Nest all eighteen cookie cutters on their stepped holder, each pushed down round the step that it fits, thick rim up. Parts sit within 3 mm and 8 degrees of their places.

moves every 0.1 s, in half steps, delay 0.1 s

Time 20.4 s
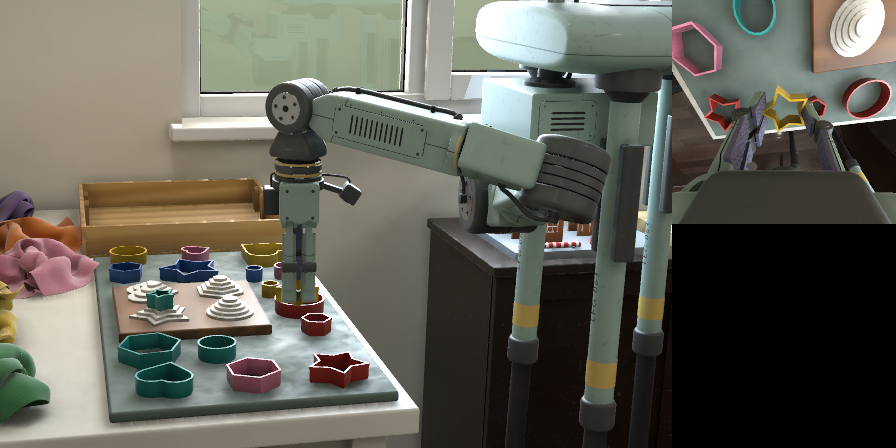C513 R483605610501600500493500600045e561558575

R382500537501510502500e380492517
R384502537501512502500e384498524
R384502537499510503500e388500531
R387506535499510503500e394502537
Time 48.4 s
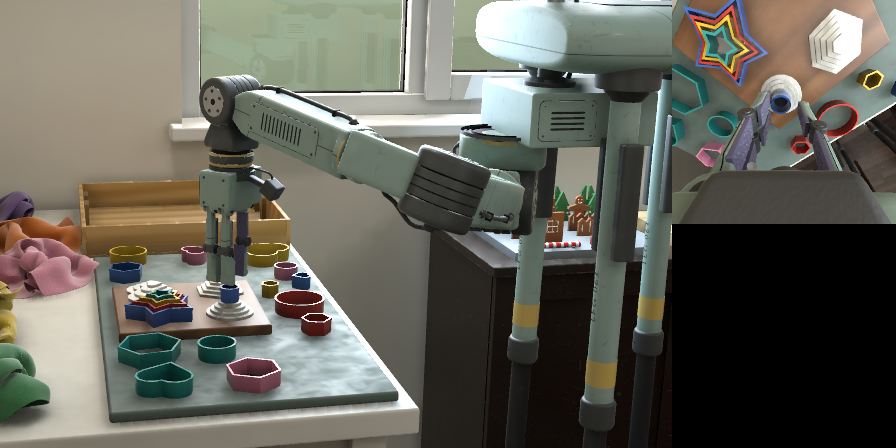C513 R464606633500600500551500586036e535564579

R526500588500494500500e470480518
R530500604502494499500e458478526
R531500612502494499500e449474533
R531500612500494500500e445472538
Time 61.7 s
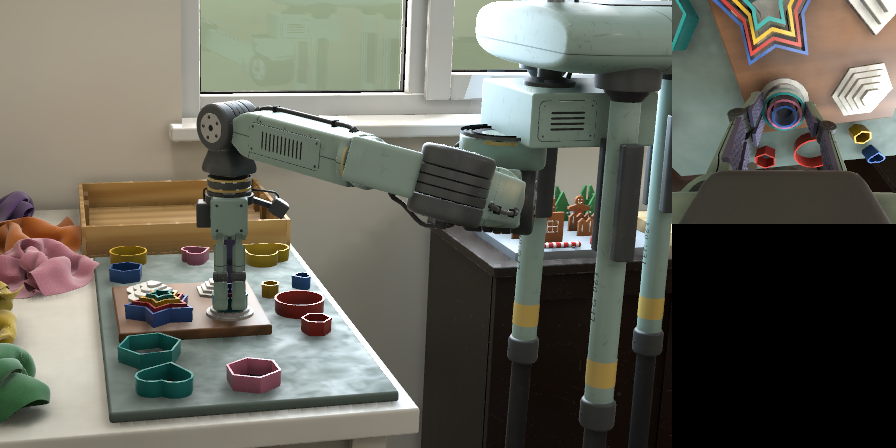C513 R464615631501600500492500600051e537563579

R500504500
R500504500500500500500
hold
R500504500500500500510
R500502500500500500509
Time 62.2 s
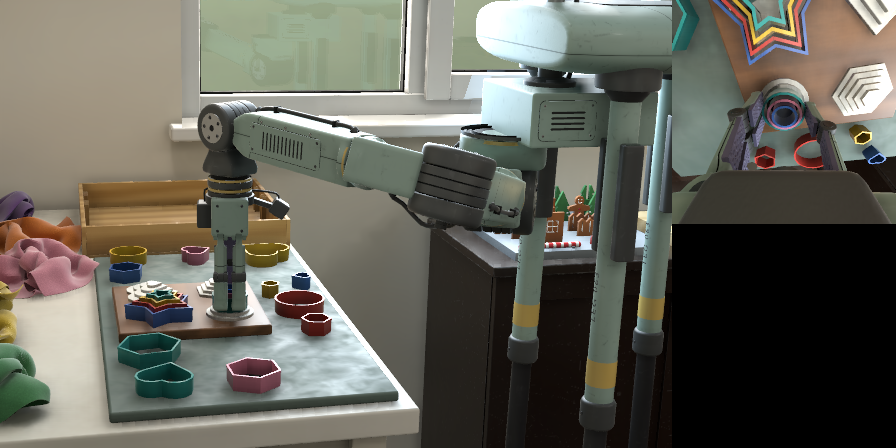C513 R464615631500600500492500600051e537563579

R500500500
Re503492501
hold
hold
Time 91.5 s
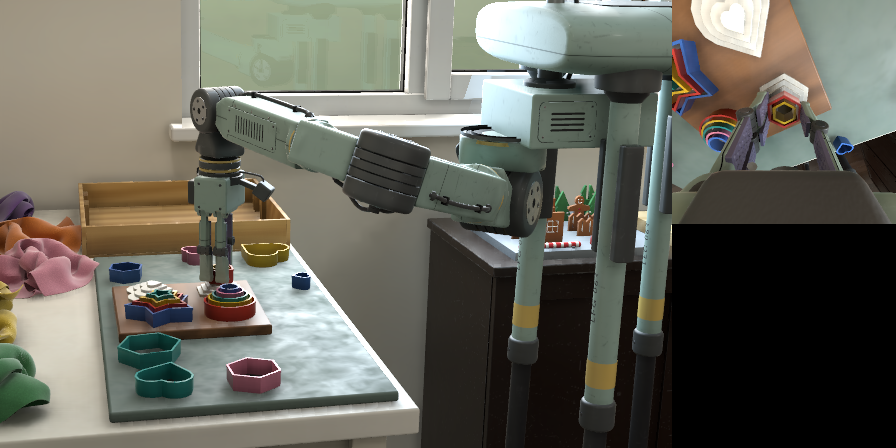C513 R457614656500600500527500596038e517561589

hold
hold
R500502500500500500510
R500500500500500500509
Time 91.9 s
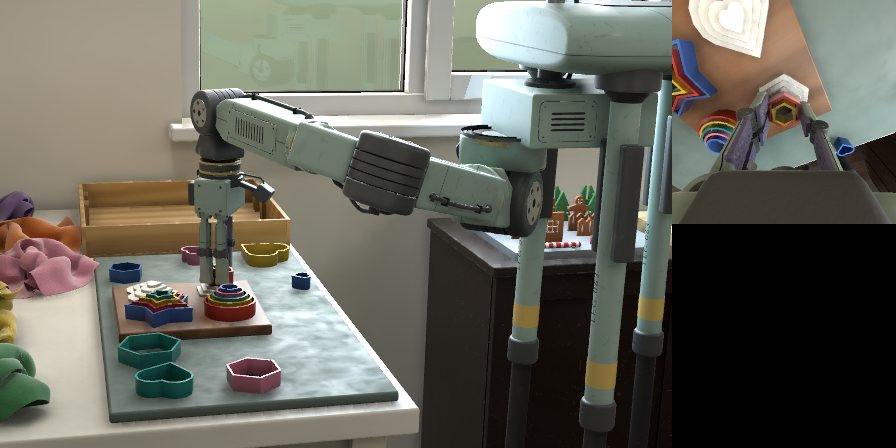C513 R457614656500600500527500596038e517561589

hold
hold
hold
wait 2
R500484500
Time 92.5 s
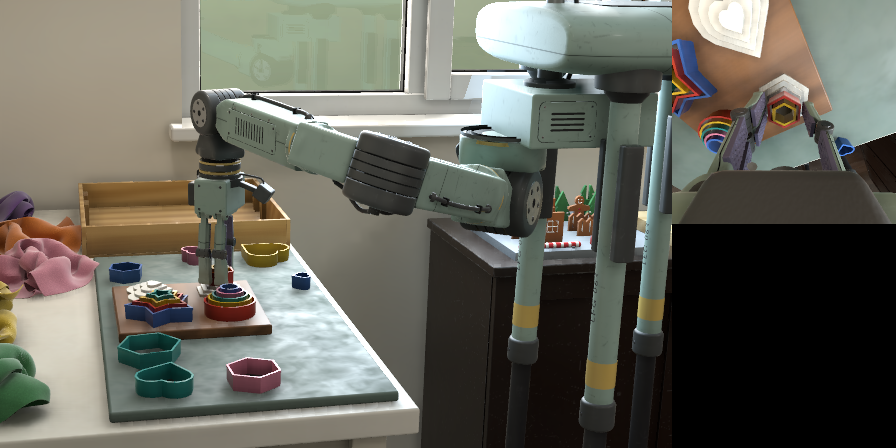C513 R457614656500600500527500596047e517561589

R500466500e502478506
R496456501e502472508
R491460505
R472478517500504500500
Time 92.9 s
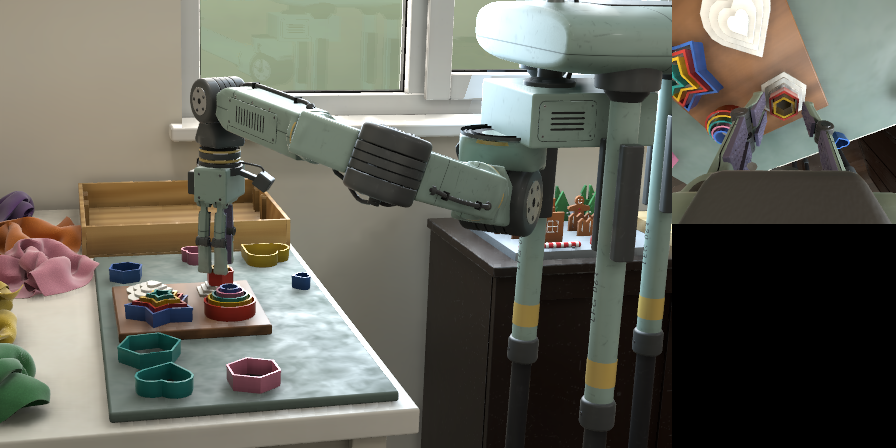C513 R457608656500600500527500596047e517558590

R451490532500508500516
R432500544500510500500
R419502550500510500500
R412502555500512500500e428500571
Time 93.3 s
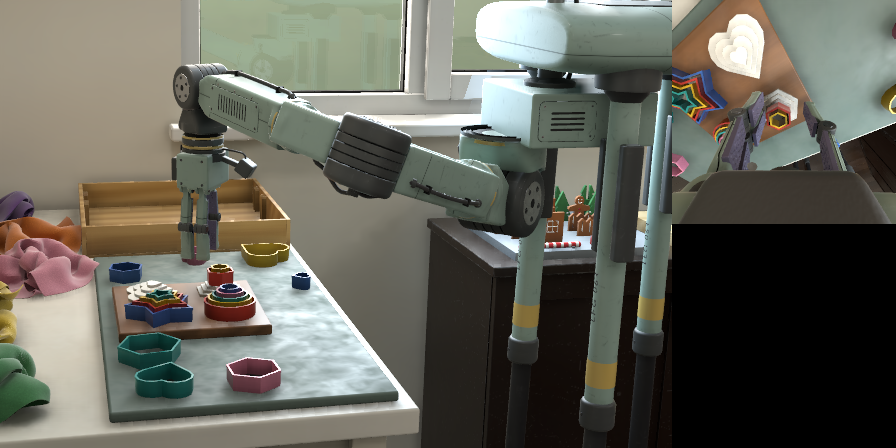C513 R449605662500600500531499595054e509557596

R413504557498512501500
R411514557499512503500
R412530555501512502500
R419544550501510502500
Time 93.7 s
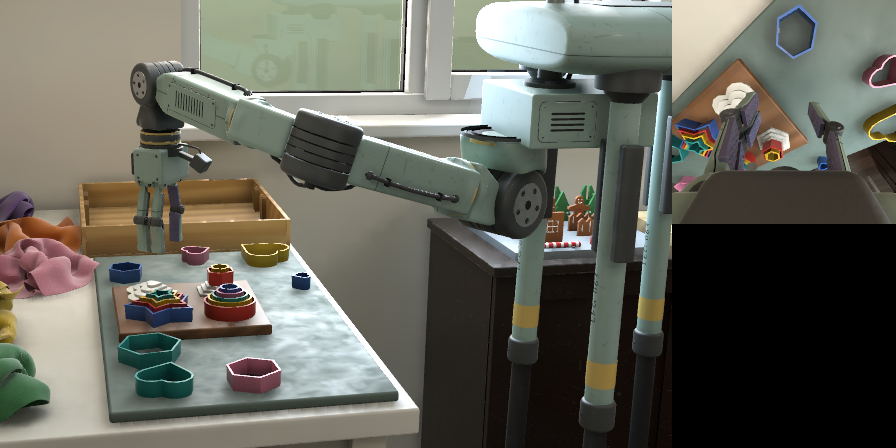C513 R431607674501600500539500592063e494559612

R428548546501508502500e456524566
R449540533499506504500e472518544
R472522517499504504500
R489510506
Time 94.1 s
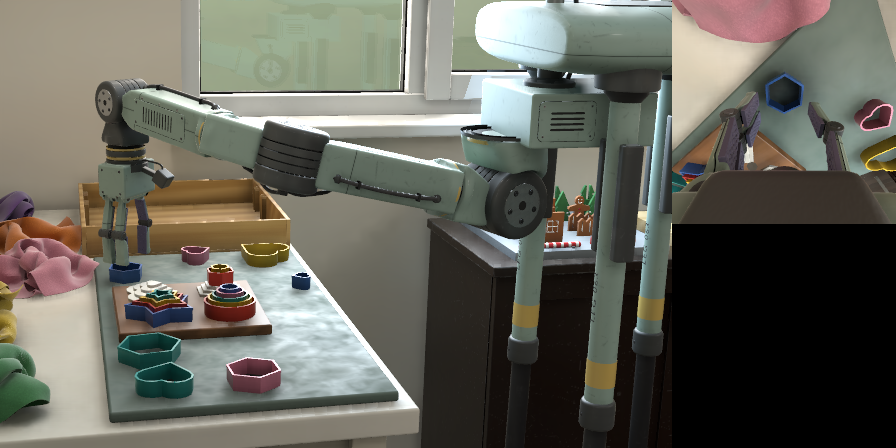C513 R417615683502600500545499589063e485564626

hold
hold
hold
hold
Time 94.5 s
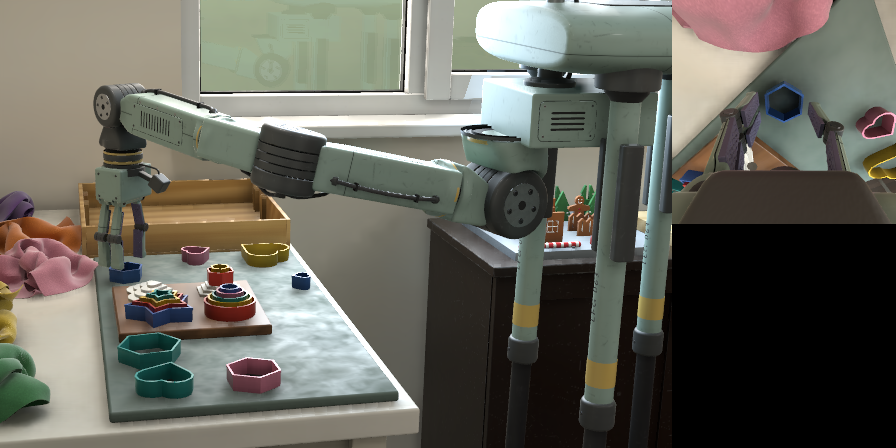C513 R415616684500600500545500589063e484565627

R500512500
R500522500
R500528500
R500522500500500500482
R500516500
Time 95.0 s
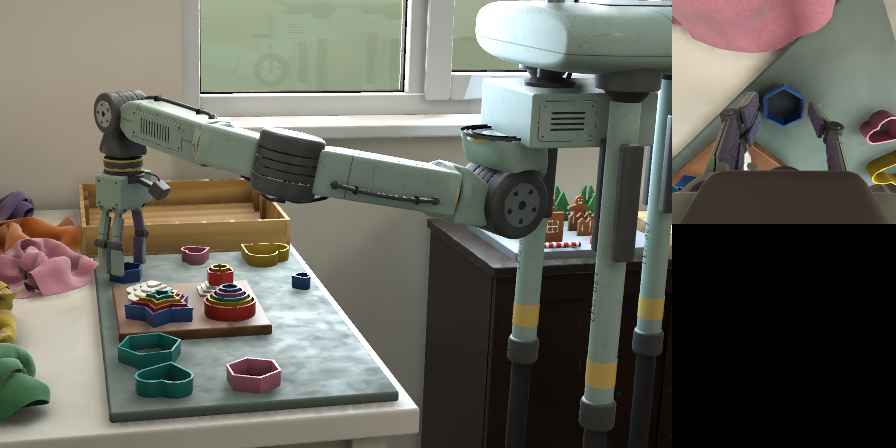C513 R415620684500600500545500589063e484567626

hold
R500504500
hold
hold
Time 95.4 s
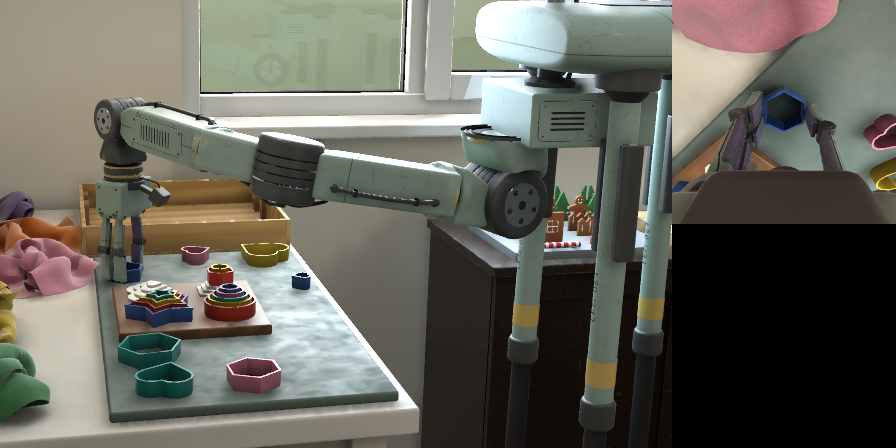C513 R415622684500600500545500589050e484568626

R500500500500500500494
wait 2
R500484500
R500462500
R505434496500502500500e506460506
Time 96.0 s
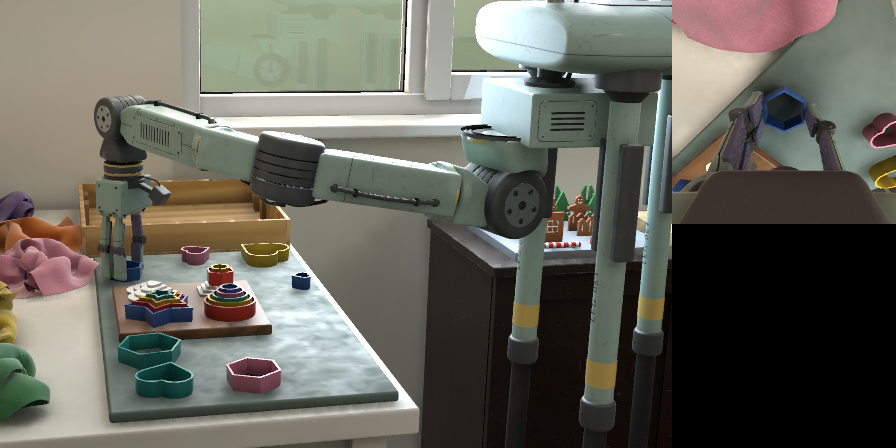C513 R415620684500600500545500589050e484568626

R512418492500508500500
R529428480500518500500
R547452469499528498500
R559480462499534498500
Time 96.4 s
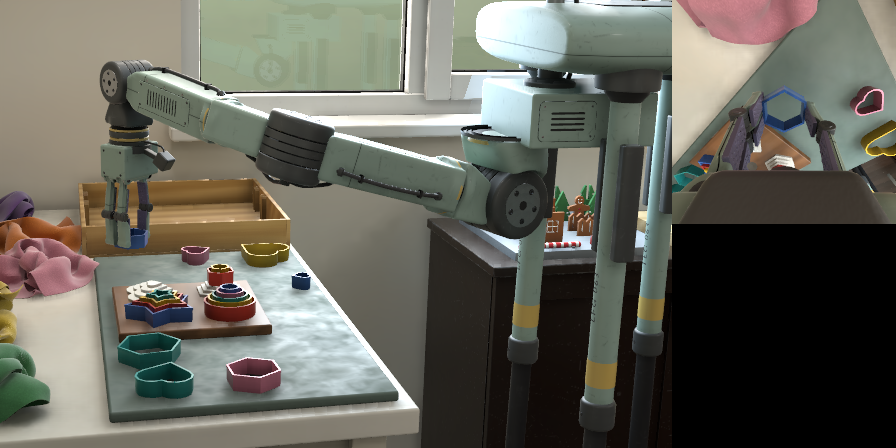C513 R419606681499600500553500585050e487560625

R567492458499538498500
R568500458499540498500e547500431
R570502455501540497500e549500434
R568502456501540497500
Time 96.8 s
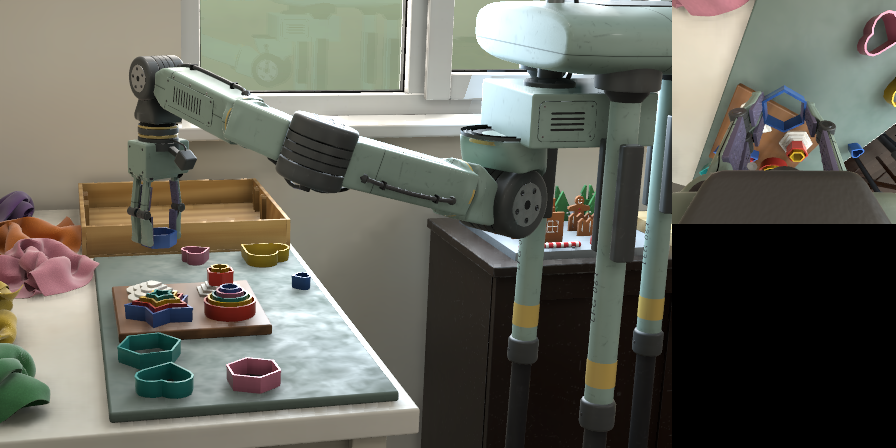C513 R434604671499600500576501565050e497559608

R568502456499540498500
R570504455499542498500
R570506457499540498500
R565508459499538498500e550512453
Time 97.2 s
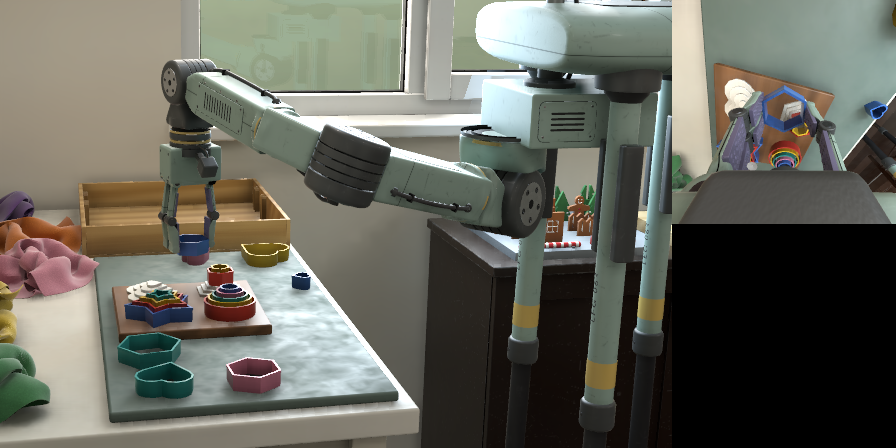C513 R447604663499600500590501544050e505561599

R556508464499532498500
R540508475499524498500e535504472
R521504487499514498500e522496485
R507502496e513488494
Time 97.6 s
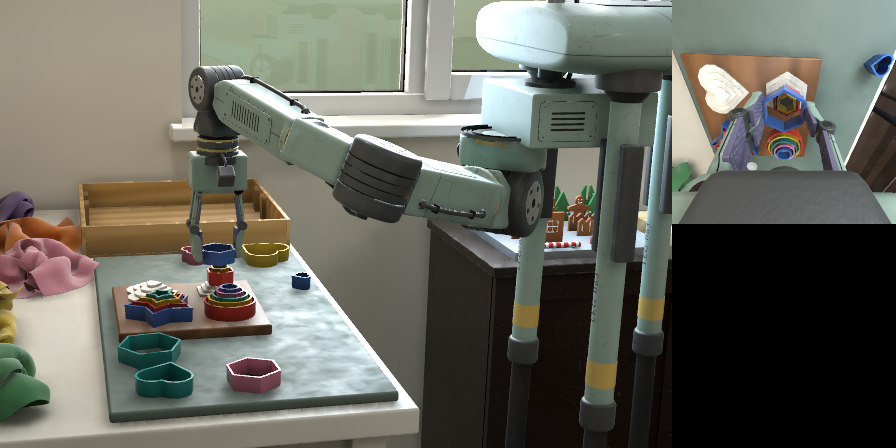C513 R457606657500600500597500525050e514563590

hold
hold
R500500500
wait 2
R500506500
R500514500
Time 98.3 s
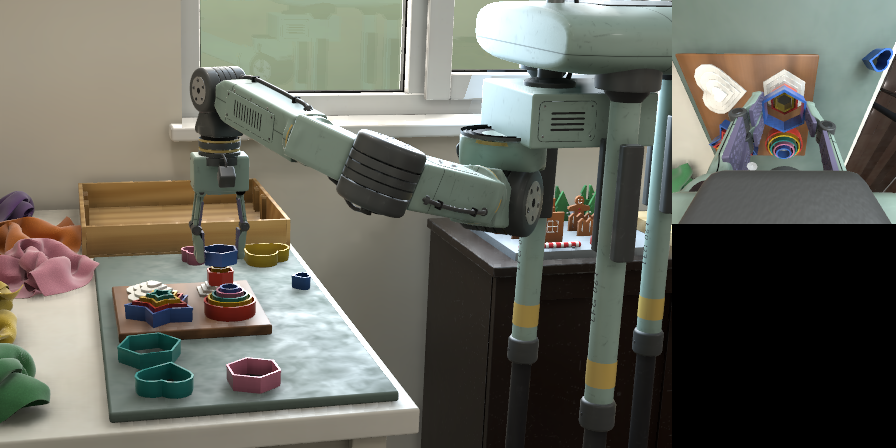C513 R457606656500600499597500524050e515562590

R500524500
R500530500
R500530500502502499500
R500526500
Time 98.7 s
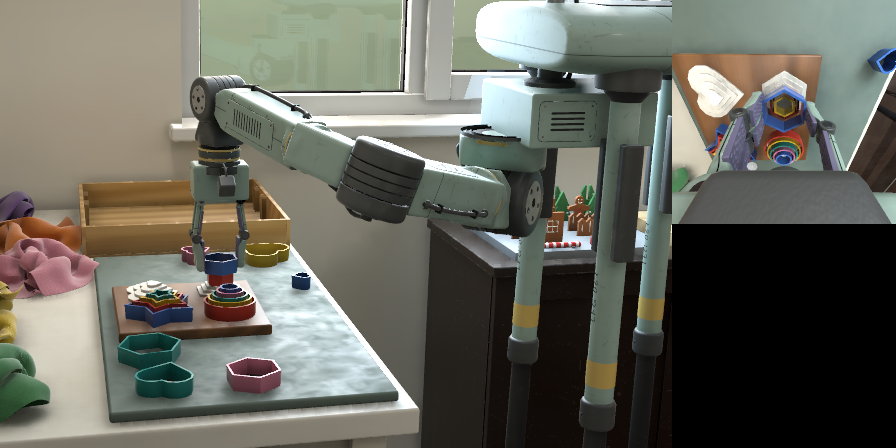C513 R457610656500600499597500524050e515564589

R500520500
R500516500
R500512500
R500508500
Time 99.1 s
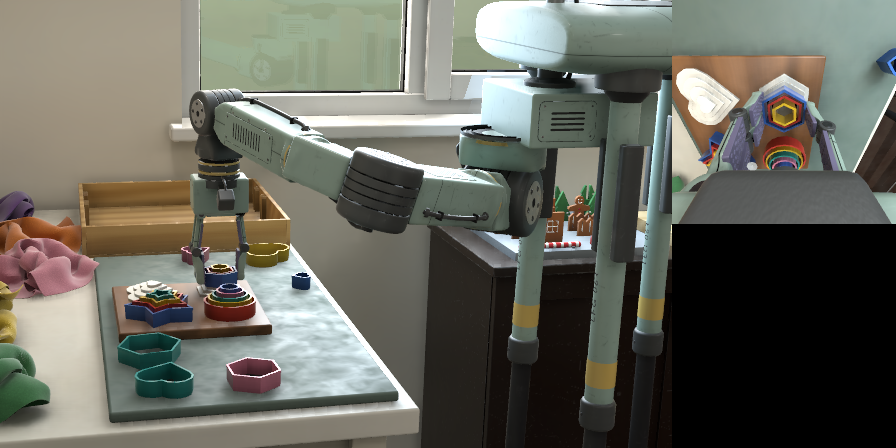C513 R457615656501600500597499523050e515567588

R500504500
hold
hold
R500500500500500500510
